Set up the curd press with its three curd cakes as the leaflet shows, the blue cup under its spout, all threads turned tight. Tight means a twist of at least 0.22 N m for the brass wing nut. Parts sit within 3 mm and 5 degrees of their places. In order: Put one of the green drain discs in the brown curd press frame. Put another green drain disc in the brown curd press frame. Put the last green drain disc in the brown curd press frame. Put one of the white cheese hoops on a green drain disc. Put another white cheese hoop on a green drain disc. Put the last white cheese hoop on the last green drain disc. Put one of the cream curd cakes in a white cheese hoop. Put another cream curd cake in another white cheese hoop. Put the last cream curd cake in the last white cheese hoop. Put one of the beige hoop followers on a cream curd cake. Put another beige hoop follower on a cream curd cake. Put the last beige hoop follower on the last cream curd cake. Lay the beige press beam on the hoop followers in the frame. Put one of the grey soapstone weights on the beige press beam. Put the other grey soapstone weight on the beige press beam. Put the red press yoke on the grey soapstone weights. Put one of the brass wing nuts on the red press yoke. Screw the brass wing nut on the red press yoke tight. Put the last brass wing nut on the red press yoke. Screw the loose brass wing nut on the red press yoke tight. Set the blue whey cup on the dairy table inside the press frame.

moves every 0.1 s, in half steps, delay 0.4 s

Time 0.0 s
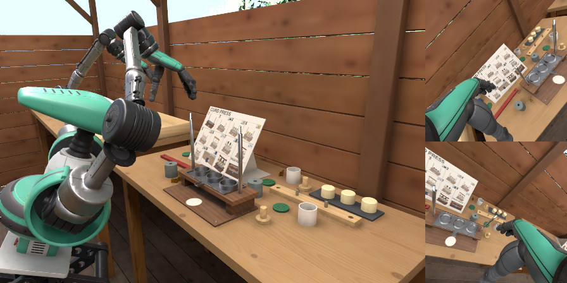C516 R468532481501600500594499534096t515488623i521606624m504606625r487607622l472604602e458537406 L426535567501600500406500466096t515512623i521394624m504394625r487393622l472396602e345546574

hold
R498494498 L498494498
R496482498e494484496 L496484498e494484498
R492468497500500498500e490468495 L492468497500500498500e488468497
R490454497e490456495 L492454497e482452495
R492448497e494454500 L492448497502500498500e486442493
R498444500e492452503 L496444498e485436491
R502448500502500500500e494454502 L500446500e487438491
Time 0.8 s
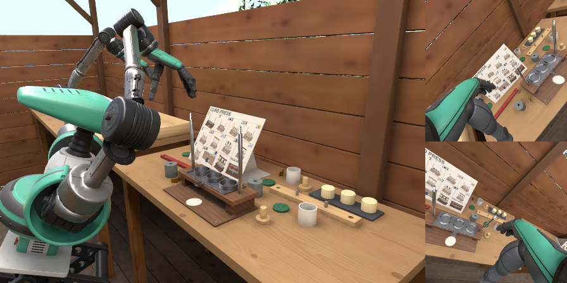C516 R468530481501600500594499534096t515488623i521606624m504606625r487607622l472604602e457536407 L426532566501600500406500466096t515512623i521394624m504394625r487393622l472396602e345545574

R500456500e494458498 L502456502e488444495
R500460500e494458496 L500460500e488448497
R500458500e492456499 L500458500e486446495
R500456500e492456499 L500456500e488444495
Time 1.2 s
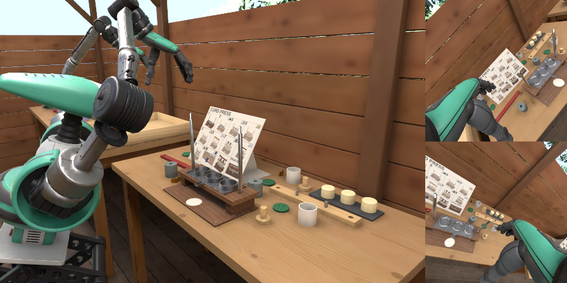C516 R467519480502600500594498534096t515488623i521606624m504606625r487607622l472604602e455526407 L424521566502600500406502466096t515512623i521394624m504394625r487393622l472396602e342533572

R500458500e492456499 L500458500e488446497
R502460500e492456497 L502458500e488448497
R502460500e492456499 L502458500e490446495
R502456500e492456501 L502456500e492446495
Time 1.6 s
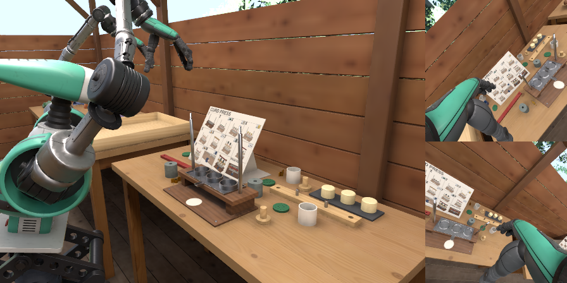C516 R467509480502600501594498534096t515488623i521606624m504606625r487607622l472604602e453515406 L424511566502600500406502466096t515512623i521394624m504394625r487393622l472396602e339519570

R502458502e492458501 L502458500e492448495
R502460502e492458501 L502460502e492450497
R502462502498500500500e492460501 L502462502498500500500e494450496
R502462500e494460500 L502462502e494450496
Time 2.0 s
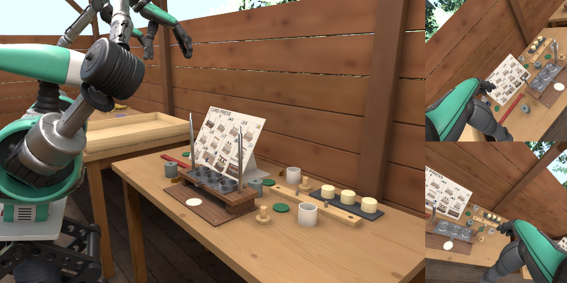C516 R467500480502600501594498534096t515488623i521606624m504606625r487607622l472604602e451506406 L425502566502600500406502466096t515512623i521394624m504394625r487393622l472396602e337508569

R504466502e496464498 L504466502500500502500e494452498
R506474502e500468496 L504474502e494458502
R506488502500500502500e502484498 Le496474504
Re504498500 L504498502
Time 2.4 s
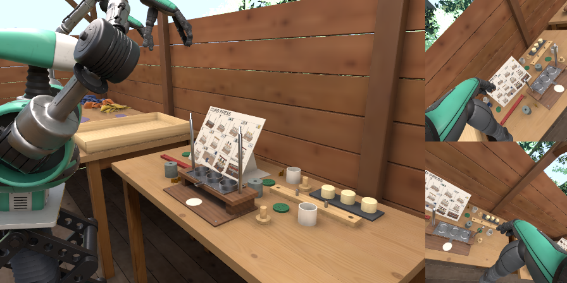C516 R467492480502600500594499534096t515488623i521606624m504606625r487607622l472604602e450498406 L425494566501600499406501466096t515512623i521394624m504394625r487393622l472396602e335498569

hold
hold
hold
hold
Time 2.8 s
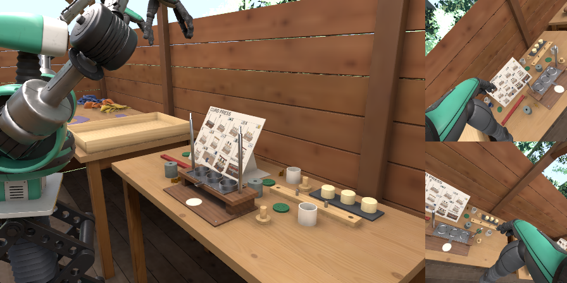C516 R468489481501600500594499534096t515488623i521606624m504606625r487607622l472604602e450494405 L426492566500600500406500466096t515512623i521394624m504394625r487393622l472396602e335492569

hold
B503506501
B509517501
L500500506498500500500 B517529502
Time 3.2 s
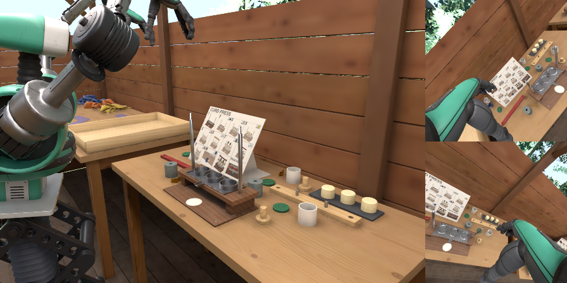C516 R469489481501600500594499534096t515488623i521606624m504606625r487607622l472604602e450494406 L426492567500600500406500466096t515512623i521394624m504394625r487393622l472396602e335492569

B523540503
B527548504
B530555504
B532557505
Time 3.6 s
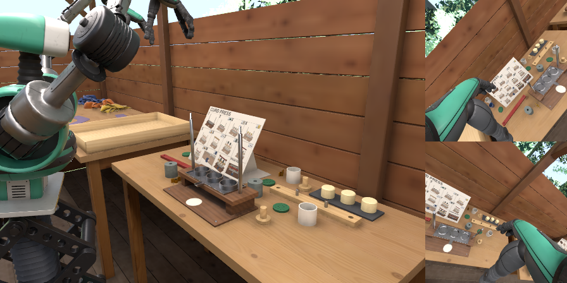C516 R469489486501600501594499534096t515488623i521606624m504606625r487607622l472604602e451494413 L427491571501600501406501466096t515512623i521394624m504394625r487393622l472396602e336492576

B532557505
B530553505
B527548504
B523540503
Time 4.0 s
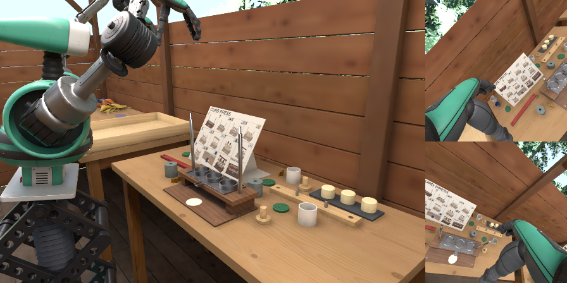C516 R473489510501600500594499535096t515488623i521606624m504606625r487607622l472604602e455494431 L429491595500600499406500465096t515512623i521394624m504394625r487393622l472396602e338492593

B516529502
B509516501
hold
hold
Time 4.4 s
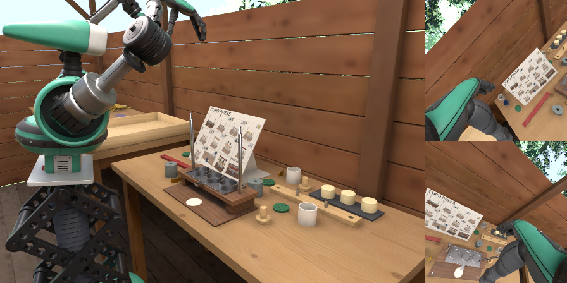C516 R476489535501600500593500537096t515488623i521606624m504606625r487607622l472604602e459494456 L432492620500600499407500464096t515512623i521394624m504394625r487393622l472396602e340492617

hold
hold
hold
hold
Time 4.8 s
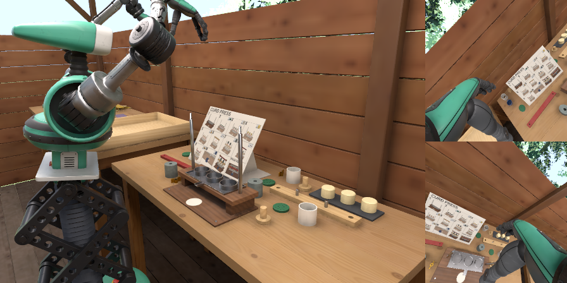C516 R477489541501600500593499537096t515488623i521606624m504606625r487607622l472604602e461494466 L432491626501600499407500463096t515512623i521394624m504394625r487393622l472396602e341492626

hold
hold
hold
Rr500499500
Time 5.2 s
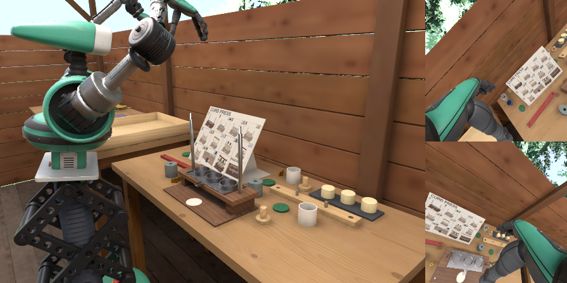C516 R477489542501600500593499537096t515488623i521606624m504606625r487607622l472604602e461494466 L432492626501600499407500463096t515512623i521394624m504394625r487393622l472396602e341492626

Ri501500500m501500500r500480501l501492504
R500500502i502500500m502500500r501448487l503463506
Ri502500500r502438457l507439486
Rr502460447l506448460
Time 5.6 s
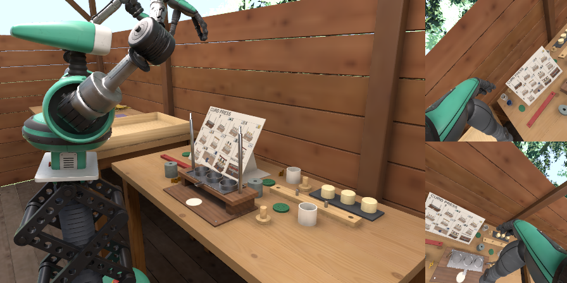C516 R477489541501600500593499537096t515488623i521606624m504606625r487606622l472604602e461494466 L432491626501600499407500463096t515512623i521394624m504394625r487393622l472396602e341492626

Rr502487462l504475456
Rr501499488l501496474
Rr500500498
R502500500t500502501i500494501m500497500r500500497l500500495
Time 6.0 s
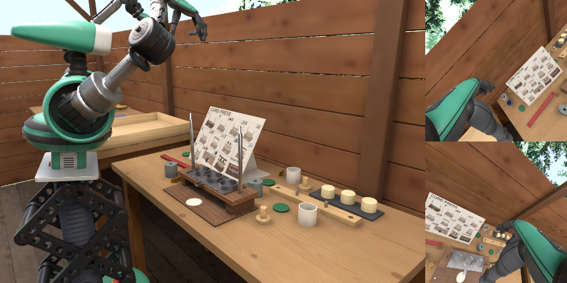C516 R477489541501600500593499537096t515488623i523605624m506606625r489541582l478542589e461494466 L432491626501600499407500463096t515512623i521394624m504394625r487393622l472396602e341492626

R510506493t500508501i500489501m500492500e497498486
R525516486t500511501i501486501m500488500e496500472
R549534477t500512501i501490500m500488500e495504450
R568554467t500505500i500496500m500495500e496512436
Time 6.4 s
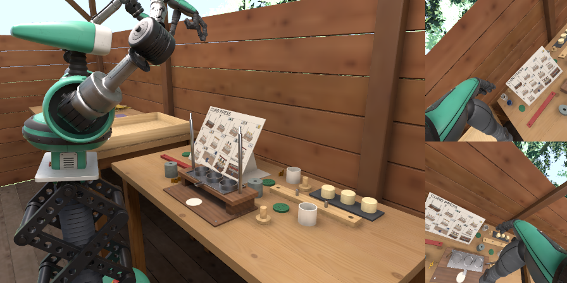C516 R477489541501600500593499537096t515488623i523604625m506606625r490540568l479539562e461494466 L432491626501600499407500463096t515512623i521394624m504394625r487393622l472396602e341492626

R580568461t500505500i500498500m500495500e506528437
R582574462t500504500i500498500m500498500e517544447
R584578464t500515500i499492500m500492499r500501498l500501498e519550457
R582580468t500503500i500499500m500498500r500501500l500501500
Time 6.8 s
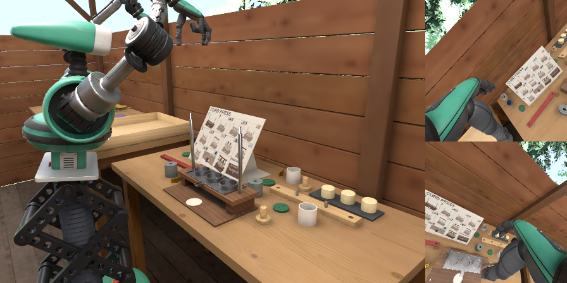C516 R484494538501600500593499537076t515500625i524590626m506593625r490540566l479539560e460494461 L432491626501600499407500463096t515512623i521394624m504394625r487393622l472396602e341492626

R578584469t500498500i500502500r500500501
R576582471
R576586469i500502500
R574586467
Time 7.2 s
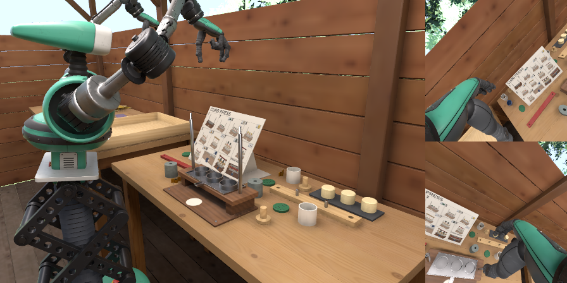C516 R502511530500600500593500537060t515511625i523585626m506587625r490541565l478539559e463504447 L432491626501600499407500463096t515512623i521394624m504394625r487393622l472396602e341492626

R570588463
R566588462
R563590460
R561592458
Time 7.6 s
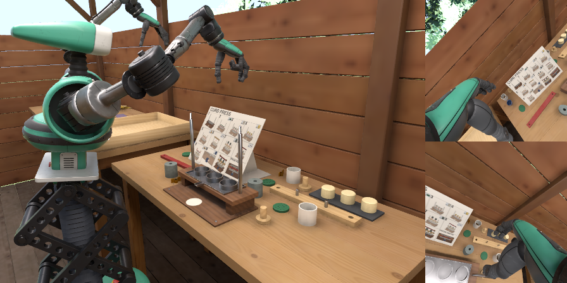C516 R518528524500600500593500537069t515505625i524589626m506588625r490540566l478540560e465514442 L432491626501600499407500463096t515512623i521394624m504394625r487393622l472396602e341492626

R557592454502498500500
R555594452502496500500
R553594452500494500500
R553594454500492498500
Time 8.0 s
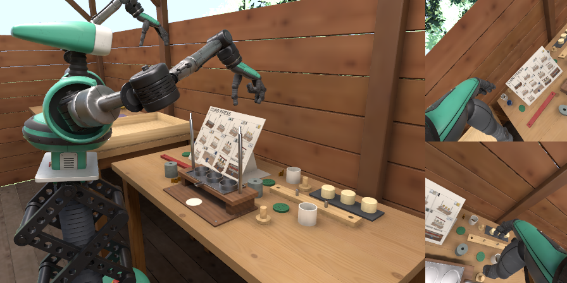C516 R530544517500600500593500537069t515505625i524589626m506588625r490540566l478540560e466521437 L432491626501600499407500463096t515512623i521394624m504394625r487393622l472396602e341492626

R551594455500492498500
R549598457
R542602461500504500500
R534608468500508500500
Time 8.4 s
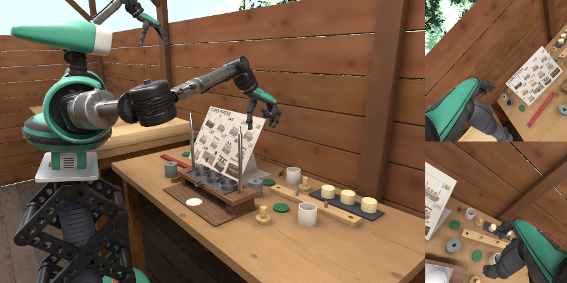C516 R541563507500600500592500540069t515505625i524589626m506588625r490540566l478540560e465529433 L432491626501600499407500463096t515512623i521394624m504394625r487393622l472396602e341492626

R526610476502512498500e504526506
R519614483502514498500
R511612491500512498500
R504612496500508500500
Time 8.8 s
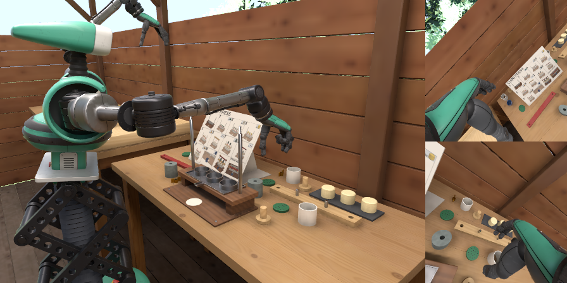C516 R551587498500600500592500540069t515505625i524589626m506588625r490540566l478540560e465538432 L432491626501600499407500463096t515512623i521394624m504394625r487393622l472396602e341492626

R502596500500506500500
R500574500
R500540502
R498514500500500498500
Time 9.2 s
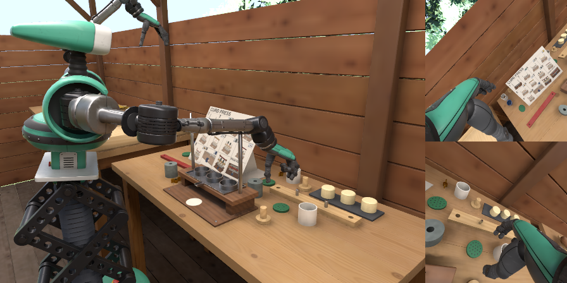C516 R554610496500600501594500533069t515505625i524589626m506588625r490540566l478540560e467544434 L432491626501600499407500463096t515512623i521394624m504394625r487393622l472396602e341492626

hold
hold
L500500500
hold
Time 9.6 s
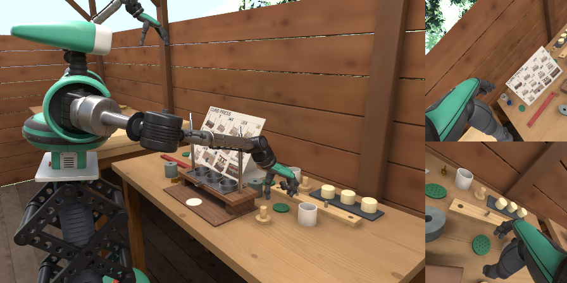C516 R555620496500600501595500532069t515505625i524589626m506588625r490540566l478540560e467548436 L432491626501600499407500463096t515512623i521394624m504394625r487393622l472396602e341492626

hold
hold
R500498502
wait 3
R509518511
R518536523
R515554521
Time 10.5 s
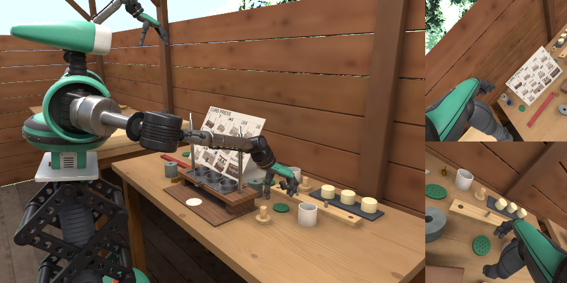C516 R554620496500600501595499532069t515505625i524589626m506588625r490540566l478540560e467548436 L432491626501600499407500463096t515512623i521394624m504394625r487393622l472396602e341492626

R511554511
R504548504
R500532502
R498518498
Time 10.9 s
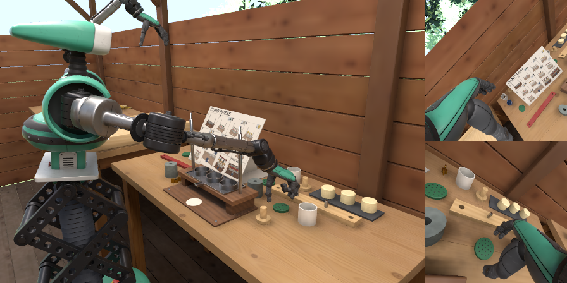C516 R557625499500600501595500532069t515505625i524589626m506588625r490540566l478540560e469550440 L432491626501600499407500463096t515512623i521394624m504394625r487393622l472396602e341492626

R500506500
Rm501501500
hold
hold
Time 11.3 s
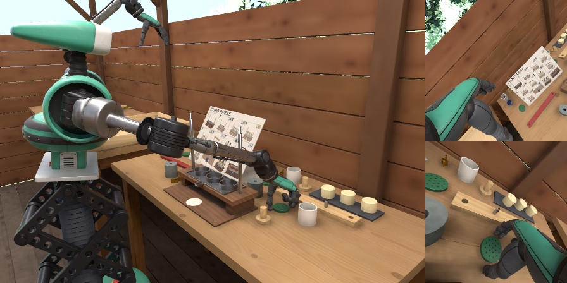C516 R557634500500600501595500532069t515505625i524589626m506588625r490540566l478540560e470554445 L432491626501600499407500463096t515512623i521394624m504394625r487393622l472396602e341492626

Rt500504500i500496500m500495500
hold
Rt500504500i500496500
Rt500504500i500496500m500495500
Ri500496500
Rt500504500i500496500m500495500
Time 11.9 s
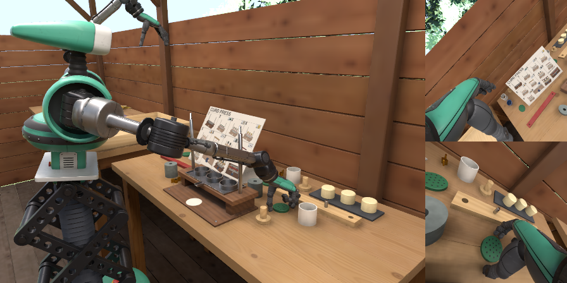C516 R557634500500600501595499532065t515507625i524587626m506587625r490540566l478540560e470554445 L432491626501600499407500463096t515512623i521394624m504394625r487393622l472396602e341492626

Rt500504500i500495500m500495500
Rt500504500m500495500
Rt500499500i500495500m500501500
Ri500495500m500501500
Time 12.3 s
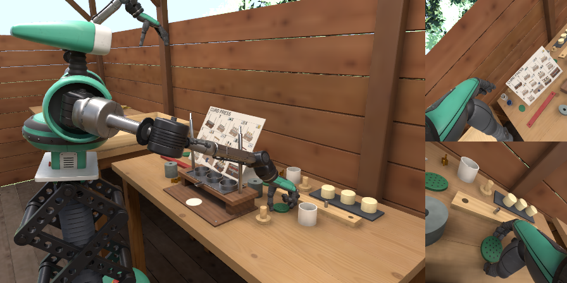C516 R557634500500600501595499532057t515510625i524583626m506581625r490540566l478540560e470554445 L432491626501600499407500463096t515512623i521394624m504394625r487393622l472396602e341492626

Rt500503500i500498500m500498500r500500499
Rt500512499i500496499m500494499r500500497l501500498
Rt501519498i499493499m500492498
Rt501518497i499492499m500492498r500500497l501500497
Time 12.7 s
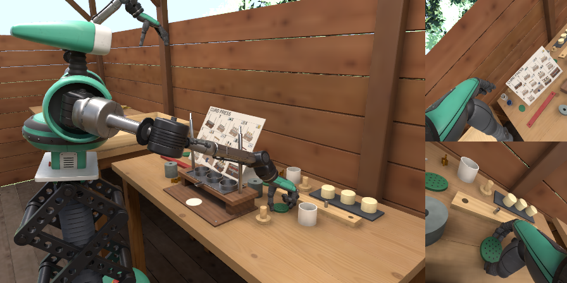C516 R558634500500600501595499532054t515510625i524579626m506579625r490540566l478540560e470554445 L432491626501600499407500463096t515512623i521394624m504394625r487393622l472396602e341492626

R500490500t501519497i499491499m500491498r500500497
R500472500i499490499m500490498r500500497l500500498
R500444500r500500497l500500498
R500420502r500500497l500500498
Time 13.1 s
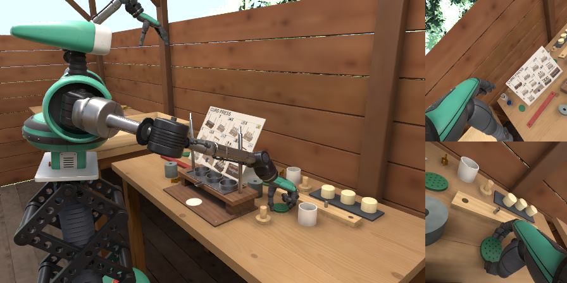C516 R557634500500600501595500532050t515513624i524579625m506577625r490540563l479540557e470554445 L432491626501600499407500463096t515512623i521394624m504394625r487393622l472396602e341492626

R500406500
R500398502500498500500r500501497l500501498e497456480
R500396502500496500500
R498392506500496502500
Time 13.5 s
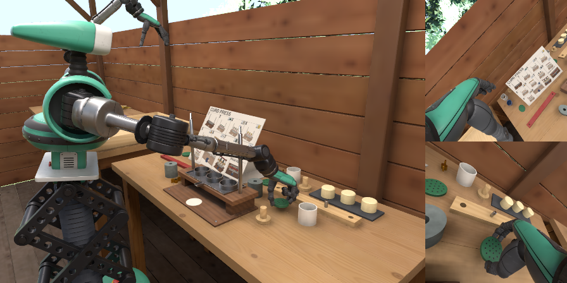C516 R557624500500600501595499532050t515513624i524578625m506577625r490540560l479540555e470551442 L432491626501600499407500463096t515512623i521394624m504394625r487393622l472396602e341492626

R493396516500496502500r499501499l500501498
R486402531500496502500
R475428548500494500500
R464460565r500502499
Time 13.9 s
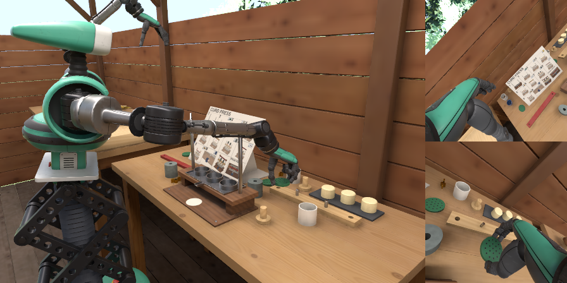C516 R557603500501600501594499533050t515513624i524578625m506577625r491541557l479541553e469542438 L432491626501600499407500463096t515512623i521394624m504394625r487393622l472396602e341492626

R451492573500496500500
R435512574500496502500
R418522562500494502500
R403528545e493502484
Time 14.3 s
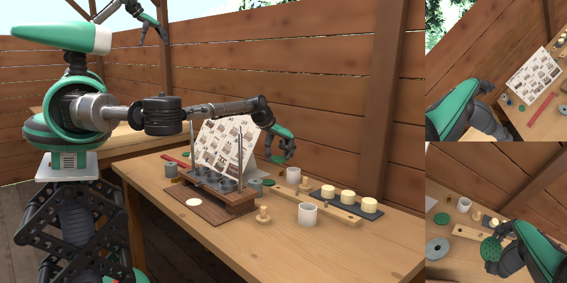C516 R553588509501600501593499536050t515513624i524578625m506577625r490542556l478542551e469538439 L432491626501600499407500463096t515512623i521394624m504394625r487393622l472396602e341492626

R396530527500496502500e486500473
R395532519500496502500
R395532515500496502500
R393536513
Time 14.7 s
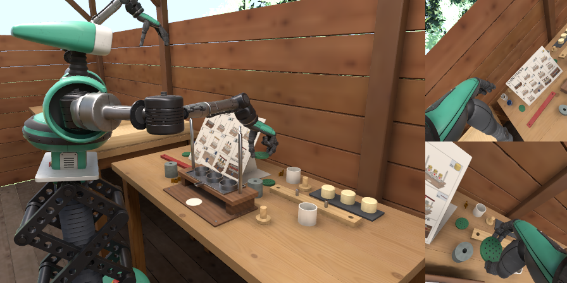C516 R537592522501600501592499539050t515513624i524578625m506577625r490543556l478542551e469538439 L432491626501600499407500463096t515512623i521394624m504394625r487393622l472396602e341492626

R396536511
R404538508
R422536507
R446536504
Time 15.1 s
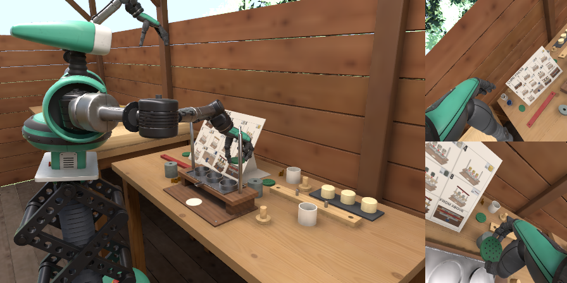C516 R516599526500600501591499541050t515513624i524578625m506577625r490543556l478542551e466540434 L432491626501600499407500463096t515512623i521394624m504394625r487393622l472396602e341492626

R470528502
R488516501
hold
R500498500500498500500
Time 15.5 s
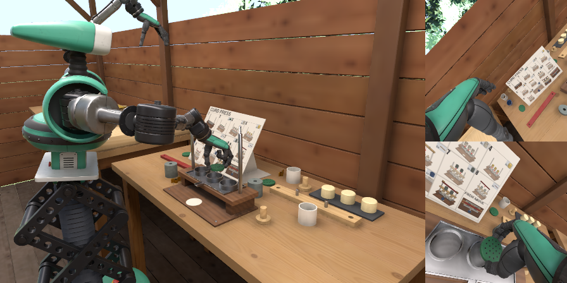C516 R501605527500600501591499541050t515513624i524578625m506577625r490543556l478542551e465542432 L432491626501600499407500463096t515512623i521394624m504394625r487393622l472396602e341492626

R500498500
hold
R502500500
R506508502
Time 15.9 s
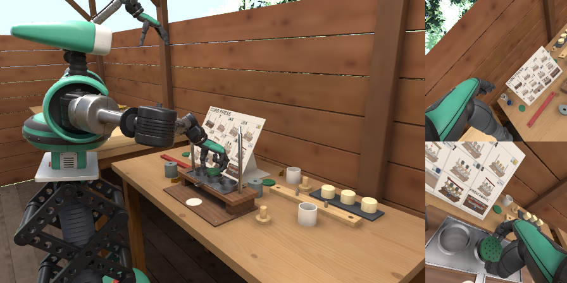C516 R498608527500600501591499541050t515513624i524578625m506577625r490543556l478542551e465544432 L432491626501600499407500463096t515512623i521394624m504394625r487393622l472396602e341492626

R508514503500500498500
R506516504
R504514502t502518498
hold
hold
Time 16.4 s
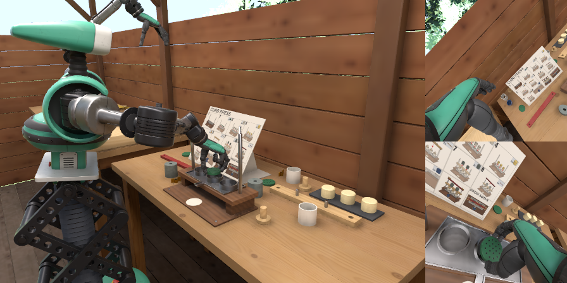C516 R499609528500600501591499542050t515513624i524578625m506577625r490543556l478542551e466544433 L432491626501600499407500463096t515512623i521394624m504394625r487393622l472396602e341492626

hold
Rt501514498i499493499m500493498
Rt500505500i500498500m500498500
Rt500499500i500501500m500501500
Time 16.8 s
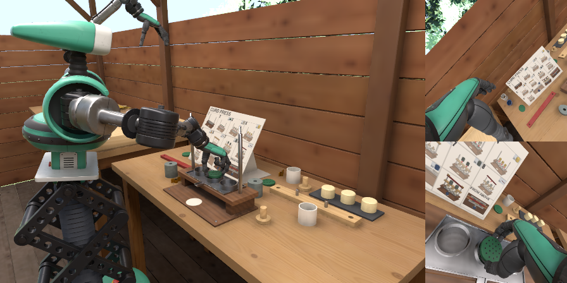C516 R500611528501600501591499542050t516513624i524578625m506576625r490543556l478542551e466545433 L432491626501600499407500463096t515512623i521394624m504394625r487393622l472396602e341492626

Rt500499500i500501500m500501500
Rt500499500i500502500m500502500
Rt500498500i500502500m500502500
Rt500495500i500506500m500507500r500499501l500499501
Rt500493500i500509500m500510500r500499502
